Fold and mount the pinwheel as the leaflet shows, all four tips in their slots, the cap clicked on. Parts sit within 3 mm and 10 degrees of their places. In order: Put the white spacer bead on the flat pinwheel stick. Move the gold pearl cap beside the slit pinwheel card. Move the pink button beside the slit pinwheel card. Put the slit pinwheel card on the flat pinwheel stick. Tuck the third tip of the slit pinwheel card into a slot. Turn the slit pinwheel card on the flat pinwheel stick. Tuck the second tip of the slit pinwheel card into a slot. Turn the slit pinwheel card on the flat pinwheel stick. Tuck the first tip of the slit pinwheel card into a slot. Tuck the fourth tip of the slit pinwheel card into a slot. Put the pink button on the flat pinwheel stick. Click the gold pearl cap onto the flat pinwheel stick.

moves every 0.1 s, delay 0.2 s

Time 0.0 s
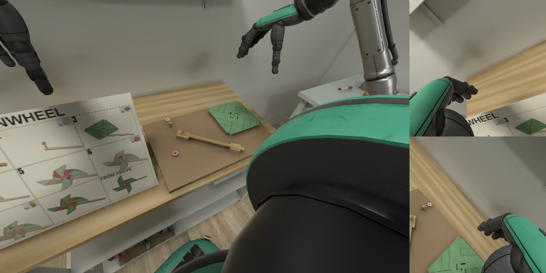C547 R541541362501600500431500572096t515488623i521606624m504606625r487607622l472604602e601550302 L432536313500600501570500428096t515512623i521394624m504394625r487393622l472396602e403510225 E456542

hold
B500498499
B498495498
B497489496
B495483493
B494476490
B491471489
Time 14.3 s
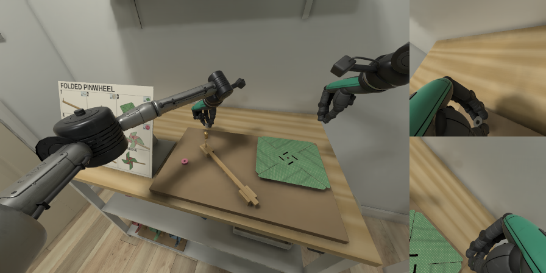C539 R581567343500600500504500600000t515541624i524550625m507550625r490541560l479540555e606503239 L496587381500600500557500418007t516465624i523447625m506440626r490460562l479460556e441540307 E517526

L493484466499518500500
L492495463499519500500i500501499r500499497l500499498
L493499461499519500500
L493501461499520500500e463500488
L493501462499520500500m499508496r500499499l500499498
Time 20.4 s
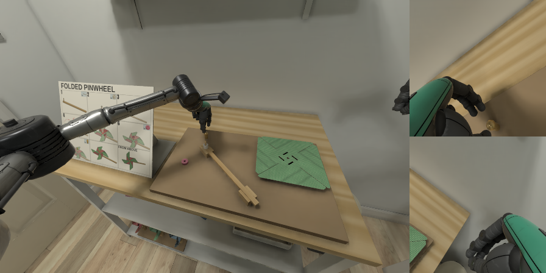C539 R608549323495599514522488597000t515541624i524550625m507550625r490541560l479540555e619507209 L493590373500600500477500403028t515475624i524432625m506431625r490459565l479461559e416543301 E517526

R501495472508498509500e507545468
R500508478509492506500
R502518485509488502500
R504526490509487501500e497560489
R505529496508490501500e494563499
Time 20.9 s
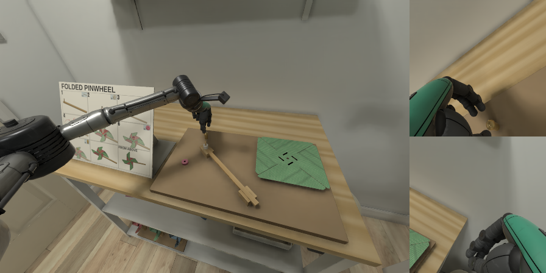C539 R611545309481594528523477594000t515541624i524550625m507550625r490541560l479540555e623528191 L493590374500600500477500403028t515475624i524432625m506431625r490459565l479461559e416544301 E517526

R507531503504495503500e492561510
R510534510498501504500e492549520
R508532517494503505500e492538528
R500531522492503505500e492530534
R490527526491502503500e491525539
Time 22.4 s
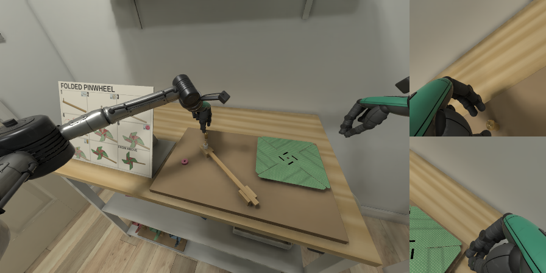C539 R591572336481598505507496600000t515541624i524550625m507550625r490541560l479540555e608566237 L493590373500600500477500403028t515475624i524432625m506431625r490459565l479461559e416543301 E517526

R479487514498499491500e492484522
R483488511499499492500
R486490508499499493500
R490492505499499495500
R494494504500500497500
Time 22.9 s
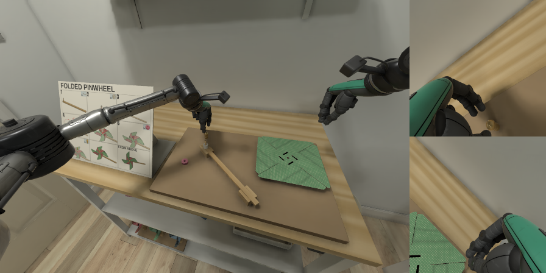C539 R581566343496600501504500600000t515541624i524550625m507550625r490541560l479540555e603559249 L493590373500600500477500403028t515475624i524432625m506431625r490459565l479461559e416543301 E517526

R497497502500500498500
hold
hold
L500506500
L500513499
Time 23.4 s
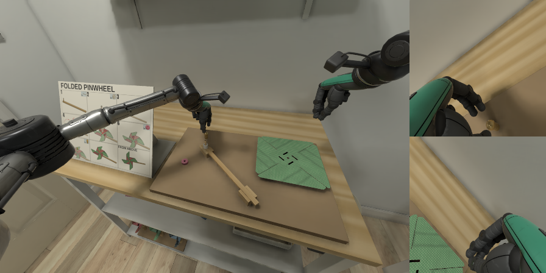C539 R579564345500600500504500600000t515541624i524550625m507550625r490541560l479540555e602558251 L493590373500600500477500403028t515475624i524432625m506431625r490459565l479461559e416543301 E517526

L500518499
L500518499
L500516500
L500515499
L500508500
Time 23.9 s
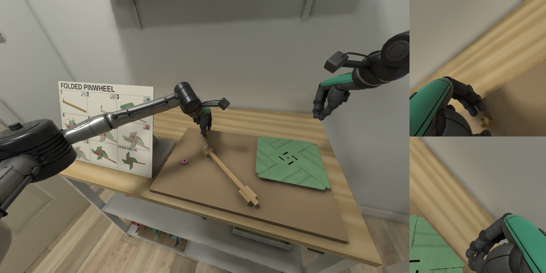C539 R579564345500600500504500600000t515541624i524550625m507550625r490541560l479540555e602558251 L493596373500600500477500403028t515475624i524432625m506431625r490459565l479461559e416546301 E517526

hold
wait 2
L500500499
Lt500498500i500502500m500503500
Lt500496500i500504500m500505500
L500500500t500496500i500504500
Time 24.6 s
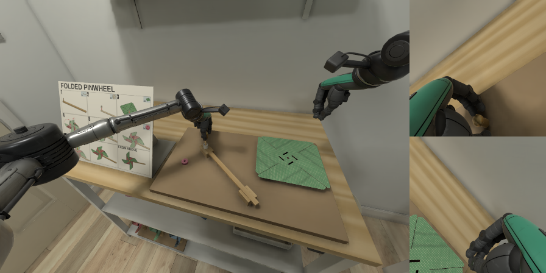C539 R579564345500600500504500600000t515541624i524550625m507550625r490541560l479540555e602558251 L493600373500600500477500403028t515475624i524432625m506431625r490459565l479461559e416547301 E517526

Lt500496500i500504500m500505500
L500500500t500496500i500504500m500505500
Li500504500m500505500
Lt500497500i500505500m500505500
Lt500496500i500505500m500505500
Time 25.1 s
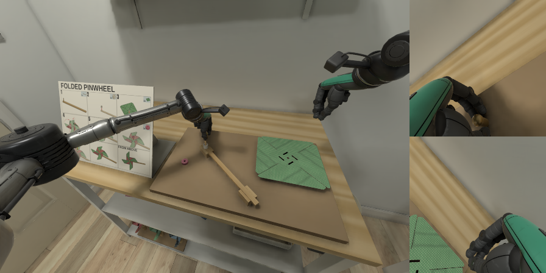C539 R579564345500600500504500600000t515541624i524550625m507550625r490541560l479540555e602558251 L493600373500600500477500403015t515469624i524438625m506439625r490459565l479461559e416547301 E517526

Li500505500m500505500
Lt499501500i500505500m500501500
L500498500t500499500i500501500m500501499
L500489500t500493498i499501499m500503498
L500477500t501489497i499502499m500505498r500500497l500500497
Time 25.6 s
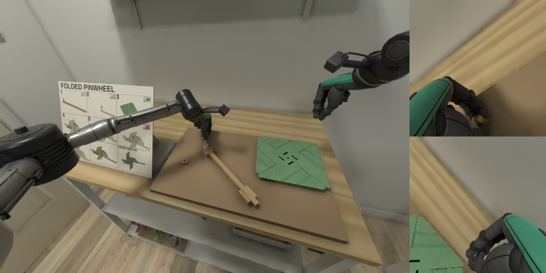C539 R579564345500600500504500600000t515541624i524550625m507550625r490541560l479540555e602558251 L493600373500600500477500403009t515468625i524445626m506444626r490459565l479461559e416547301 E517526

L504462499t501492498m500504499e501484503
L510455498500502500500r500500497e506481505
L528463496500505500500t500493498i499504498m500504498r500500497l501499498e518485509
L544479494500508500500l501499498
R500500500 L555493492499510501500t500492498m500505498r500500497l501499498
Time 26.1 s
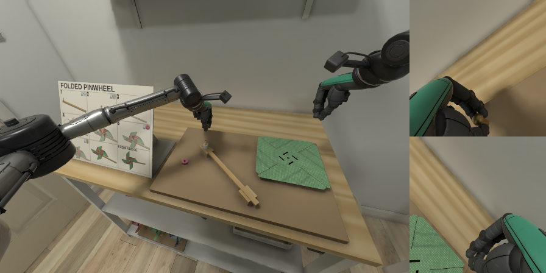C539 R579564345500600500504500600000t515541624i524550625m507550625r490541560l479540555e602558251 L496585373500600500475500403007t516465624i524444626m506444626r490459562l479461556e419541303 E517526

L557497493500510500500r500499497l500500498
L558500492500510500500l500500498
L555503492501510500500t500491498i499504499r500499498l500500498e542499505
L543513494501508500500t500490497i499505499m500505497r500499498l500499498e534502502
L528525496500505499500
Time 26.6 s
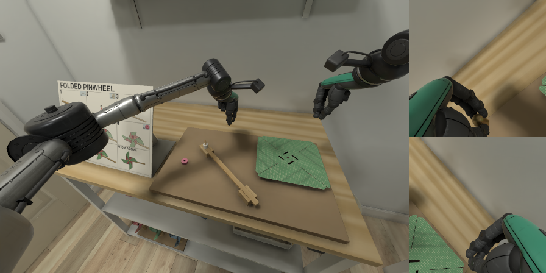C539 R579564345500600500504500600000t515541624i524550625m507550625r490541560l479540555e602558251 L523582369499600499460499408006t516466624i523444625m506445626r490459558l479460553e440541307 E517526

L513534499500502499500r499499499
L504535500
L500529500
L500521500
L500511500
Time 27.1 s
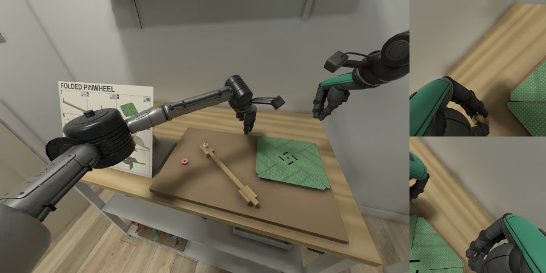C539 R579564345500600500504500600000t515541624i524550625m507550625r490541560l479540555e602558251 L534594368499600499454499411006t516465624i523444626m507444625r490458556l478459551e446546307 E517526

hold
hold
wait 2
L500500499t500495499i500502499m499503499
Lt501500500i500501500m500501500
L500501500t500501500i500499500m500499500
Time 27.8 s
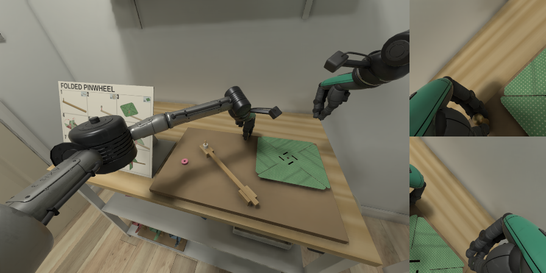C539 R579564345500600500504500600000t515541624i524550625m507550625r490541560l479540555e602558251 L534599368500600500454500411006t516465624i523444626m507444625r489457556l478459551e446548306 E517526

L499501500t500501500i500498500m501498500
Lt500502500i500497500m500497500
L500498499t500503500i500497500m500497500
L500489500t499508500i499491500m500490500r500501502l500501502
L500477500t499510500i500488500m500488500r500502506l500502505
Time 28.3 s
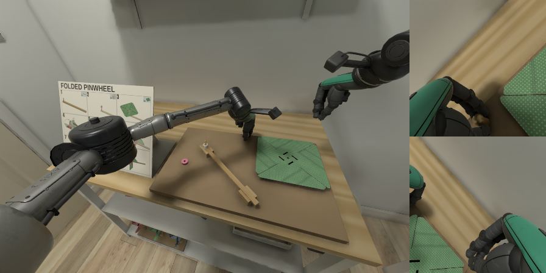C539 R579564345500600500504500600000t515541624i524550625m507550625r490541560l479540555e602558251 L533600368500600500454500411012t516468625i524441626m507442626r489457556l478459551e446549306 E517526

L497464499t499507500e495482503
L493458496
L478464490i500499500r500500502l501500502
L464476483r500500502
L453489479500499500500l501500502
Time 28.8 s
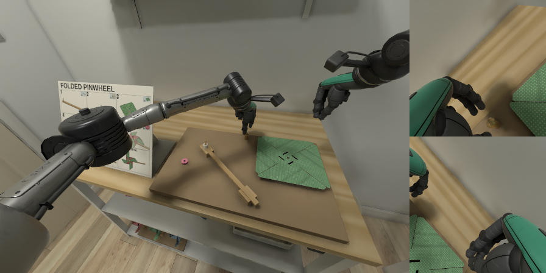C539 R579564345500600500504500600000t515541624i524550625m507550625r490541560l479540555e602558251 L532588367500600500454500411033t515477625i524429626m507429626r490459562l478461556e444543307 E517526

L450496477r500500502
L449501476499499501500r500500502l500500502e447499485
L449501476e449497481
L449500476499499500500e450497477
L449500476499499500500e451497473
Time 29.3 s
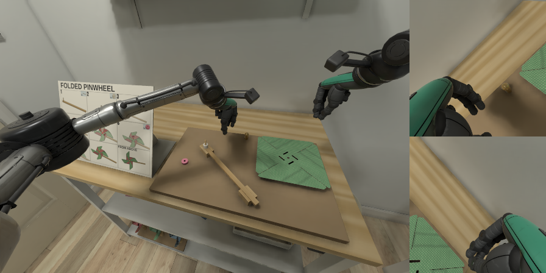C539 R579564345500600500503500600000t515541624i524550625m507550625r490541560l479540555e602558251 L509581356500600501455501411034t515478625i524429626m507429626r490459565l478461559e415541301 E517526

L449501476
L450501477499499501500
L453506478
L459512481
L473523487
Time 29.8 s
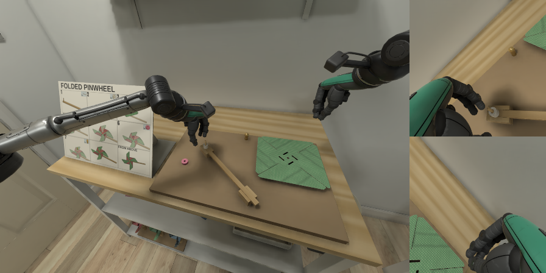C539 R579564345500600500503500600000t515541624i524550625m507550625r490541560l479540555e602558251 L486581346500600501457501410034t515478625i524429626m507429626r490459566l478461560e397540289 E517526

L486529494499500500500
L496529498
L499522500
L501512500
L500504500
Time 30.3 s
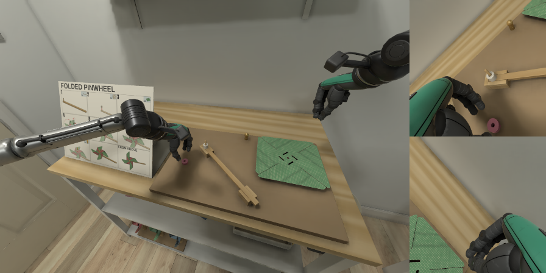C539 R579564345500600500504500600000t515541624i524550625m507550625r490541560l479540555e602558251 L474592341500600500457500410034t515478625i524429626m507429626r490459566l478461560e387541279 E517526

hold
hold
hold
L500506499
L500512499
L500515500
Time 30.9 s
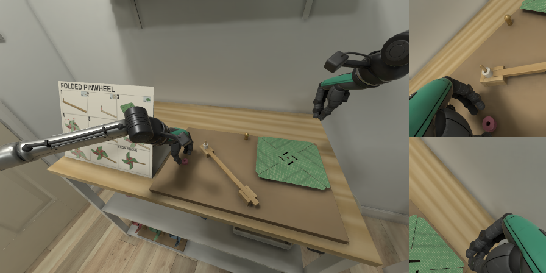C539 R579564345500600500504500600000t515541624i524550625m507550625r490541560l479540555e602558251 L474595341500600500457500410034t515478625i524429626m507429626r490459566l478461560e387542279 E517526

L500512500
L500508500
hold
hold
hold
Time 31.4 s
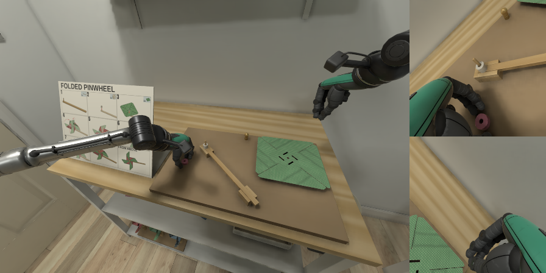C539 R579564345500600500504500600000t515541624i524550625m507550625r490541560l479540555e602558251 L474601341500600500457500410033t515478625i524429626m507430626r490459566l478461560e387543279 E517526

L500500500t500496500i500504500m499503500
Lt500493500i500506500m500506500
Li500507500
Lt500494500i500507500m500506500
Lt500495500i500507500m500506500
Lt500494499i500507499m500506499
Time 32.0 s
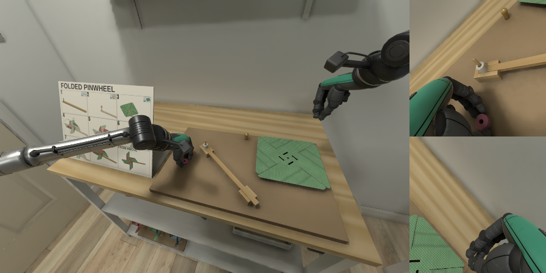C539 R579564345500600500504500600000t515541624i524550625m507550625r490541560l479540555e602558251 L474601341500600500457500410022t515472625i524435626m507435626r490459566l478461560e387543279 E517526

Lt500499499i500508499m500500499
Lt500494498i499503499m500503498
Lt501489497i499504498m499505498r500500498l501500498
L500498499t502484496i498505498m499507498r500500497
L499489500l501500497
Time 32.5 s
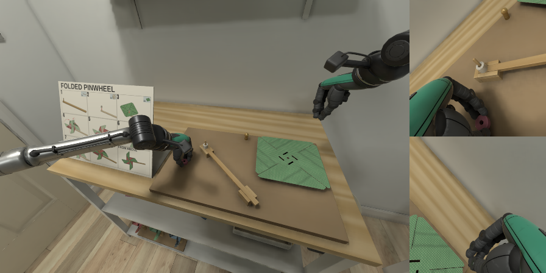C539 R579564345500600500504500600000t515541624i524550625m507550625r490541560l479540555e602558251 L474601341500600500457500410017t514471625i524441626m507438625r490459566l478461560e387543279 E517526

L500477500i499506498r500500497
L502463501t501487496r500500497l501500497
L507456501e503488506
L522461504500501500500r500499497l500499498
L538474507l500500498
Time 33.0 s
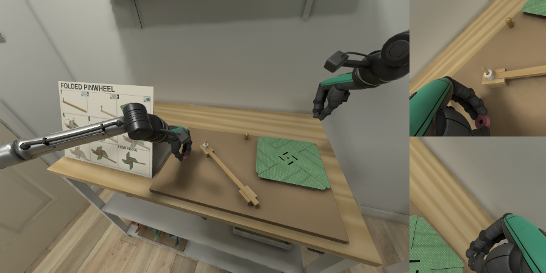C539 R579564345500600500504500600000t515541624i524550625m507550625r490541560l479540555e602558251 L475591341500600500457500410015t515469624i524440626m506438626r490460561l479461555e387542279 E517526

L551488510500502500500
L555495511500503500500r500499497l500499498
L556499511500503500500e547503533
L556499511500502500500e549501529
L556500511501502500500e550500525
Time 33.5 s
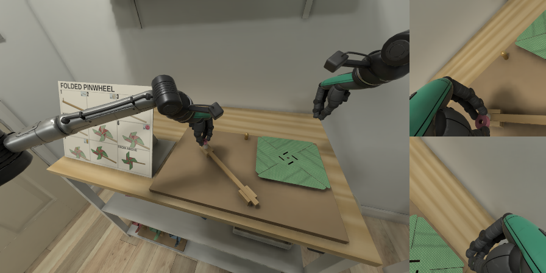C539 R579564345500600500504500600000t515541624i524550625m507550625r490541560l479540555e602558251 L496581345500600499454499411015t515469624i524440626m506438626r490458557l478460552e401541293 E517526

L556501510501502500500r500499499l500499499e551501520
L554503510501502500500e550502516
L550507510501502499500e547503511
L536519507501502499500
L521529505
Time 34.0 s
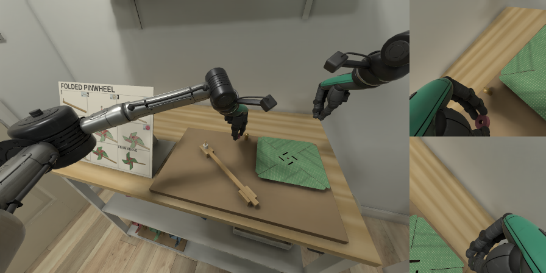C539 R579564345500600500504500600000t515541624i524550625m507550625r490541560l479540555e602558251 L523582350499600499451499413015t515469624i524440626m506438626r490457556l478458551e426541305 E517526

L508535502
L502535501
L500528500
L499521500
L499511500
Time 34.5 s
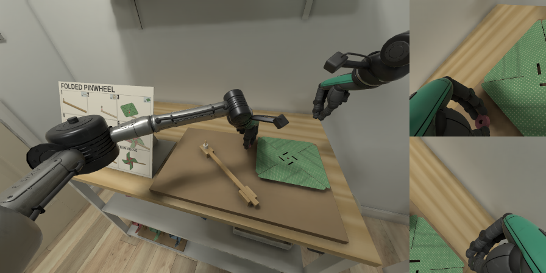C539 R579564345500600500504500600000t515541624i524550625m507550625r490541560l479540555e602558251 L531597352500600500450500414015t515469624i524440626m506438626r490457556l478458551e437547306 E517526

hold
hold
hold
Lt501491498i499505499m500506498
L500500499t500497499i500502499m500502499
L500501499t500501500i500499500m500499500
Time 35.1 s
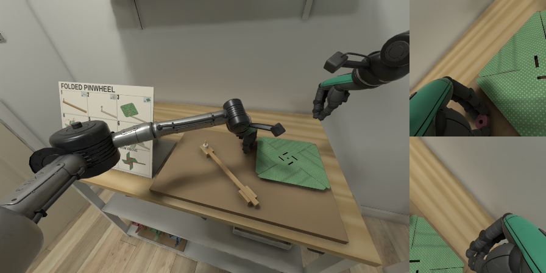C539 R579564345500600500504500600000t515541624i524550625m507550625r490541560l479540555e602558251 L531601352500600500450500414015t515469624i524440626m506437626r490457556l478458551e436550306 E517526

L500501500t500501500
Lt500501500i500498500m500498500
L500498500t500502500i500497500m500497500
L500488500t500505500i500492500m500494500r500501501l500501501e500492502
R500501500 L500475498r500501502e498487503
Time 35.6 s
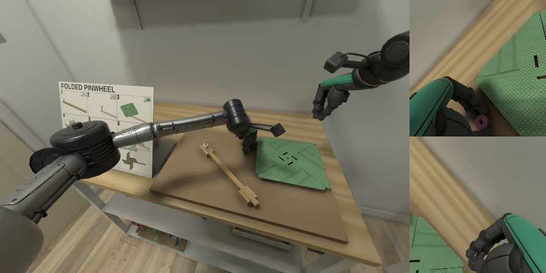C539 R579564345500600500504500600000t515541624i524550625m507550625r490541560l479540555e602558251 L531601352500600500450500414019t515471625i524438626m506436626r490457556l478458551e437550306 E517526

R499508503 L500463491503501498500t500502500i499496500m500498500r500502506l501502505e492485502
R497518506 L501459482507501495500r500501504l501501504e486488500
R495531511 L502467472512502492500l501502504e480494497
R494540514500499500500 L502481465515502490500r500502503l501501503e478503495
R494546516 L502490460516502488500r500502503e478509494
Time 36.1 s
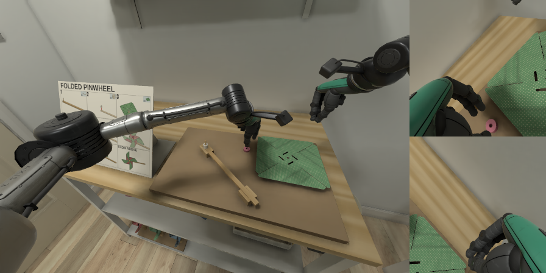C539 R578569347500600500503500600000t515541624i524550625m507550625r490541560l479540555e601559251 L532586348504600507449508414029t515475625i523431626m506431626r490459561l478460555e433545306 E517526

R495547515501499500500 L502493460516502488500r500501503l500500502
R496544511 L503494459516503488500
R498537506 L503494460517503488500r500499501l500500501
R499527501 L503494459517503488500r500499501l500500501
R500518500 L503494460517502488500r500499501e499517495
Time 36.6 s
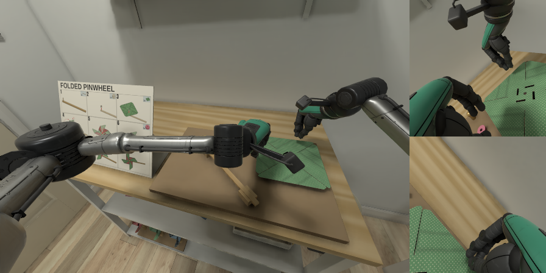C539 R576592354500600500502500600000t515541624i524550625m507550625r490541560l479540555e596567250 L534580327527590536451545425029t515475625i523431626m506431626r490461564l479461558e423550302 E517526

R500512499 L503496462517502488500e503517496
R500510500 L504501466516502488500r500500501
L506515477514502490500
R500505500t501506498i499497499m499497498r500500501 L508527489512501491500
Rt501513496i498494498m499494497r500501500 L507531499509500494500e506520493
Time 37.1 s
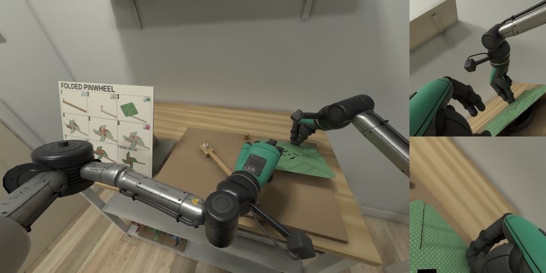C539 R576598354500600501502499600000t515541624i524550625m507550625r490541560l479540555e596570250 L536578312543571555460570441029t515475625i523431626m506431626r490460566l478461559e424558301 E517526

Rt502518492i497491496m499491495r500501498l500501498 L505526503506500496500e505513495
L503514503
Rr500501497l500501498 L501507501501500499500
Rt502512495i497494498m498494497r499501497l500501498
Rt501503498i499498499m498498499
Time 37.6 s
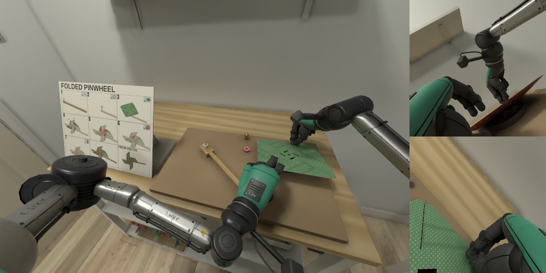C539 R576599354500600501502499600000t515544623i524549625m507550625r490542559l478541553e596570249 L539589312549560563465580450029t515475625i523431626m506431626r490460566l478461559e426567298 E517526

Rt501499500i500499500m499500500
Rt502505497i499496498m500497498r500500501l501499501
Rt502513495i498492497m500493497 L501500501
Rt503515493i497492496m499492496 L501499502
Rr500500499l500500499
Rt502513494m500494497l500501499
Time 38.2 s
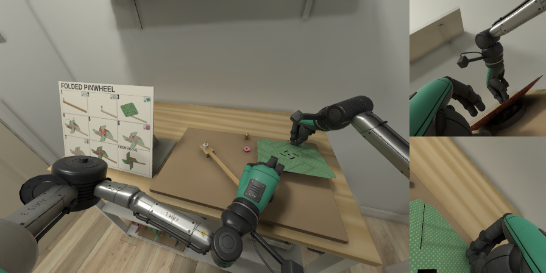C539 R576599354500600501502499600000t515544622i524549625m505549624r490543557l479541552e596570249 L539589312549560563466580451029t515475625i523431626m506431626r490460566l478461559e426567298 E517526

Rm501495497
Rr500501499
hold
Rt503513495i497492497 L503500504499500500500
Rm501494497 L508501511498500499500
L513501517497499499500
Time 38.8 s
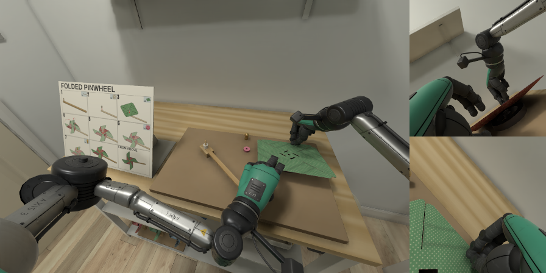C539 R576599354500600501502499600000t515546621i524549625m504547624r490543556l478542551e596570249 L539589312549561563465580450029t515475625i523431626m506431626r490460566l478461559e427567298 E517526

Rt502509496i498493497m501496497r500501499l500500499 L514501520496499498500e510497504
Rt501501500i500498499m501500500r500501498l500501498 L514500520496499498500
Rt501506497i499495498m501497498r500500499l500500499 L513500518496499499500
Rt502513494i497491496m500493496r500499500l500500501 L510500513497500499500
hold
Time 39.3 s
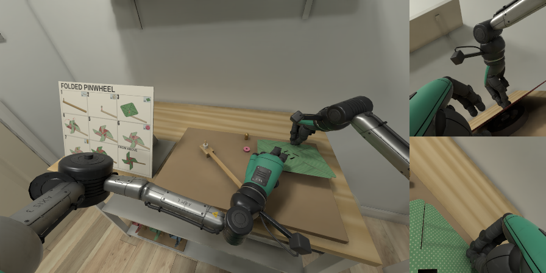C539 R576599354500600501502499600000t515546622i524550625m505549624r490544555l478543550e596570249 L546590321549563560468577445029t515475625i523431626m506431626r490460566l478461559e431566299 E517526

Rt502513495m500493496 L501500502
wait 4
L500500499
Rt501505499i498494498m502497499r499501499l500500498
Rt500496501i500499500m502501501 L500500499
Rt500499500i499497499m501499500r500500502l501499501
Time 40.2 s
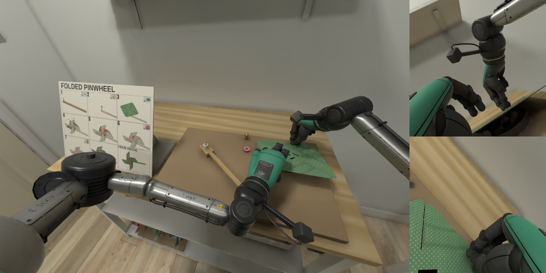C539 R576599354500600501502499600000t515547622i524550625m504548624r490543555l478542551e596570249 L547590323550563559469577444029t515475625i523431626m506431626r490460566l478461559e432566299 E517526

Rt501507497i497492497m500495497r500499503l501499503
Rt501513494i496489495m499492495r500499502l501499502
Lt501491500i498504500m498505500
Rr500500499 Li499508498m498508497
Rr500501499l500501499 Lt501491500i499508498m499508497
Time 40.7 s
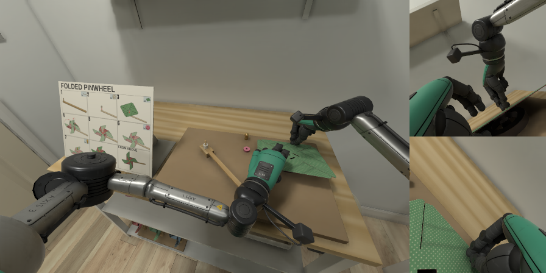C539 R576599354500600501502499600000t516547622i524551626m506548624r490543557l478541552e596570249 L547590323550563559469577444028t515475625i523431626m506432626r490460566l478461559e432566299 E517526

Rt502512495r500501499 Lt501491499i499508497m500508496
Lt501488498i499508497m500508496
Lt500487497i499508497m500508496
Lt500488497i500508497m500507496
Lt499492497i500508496m501507495
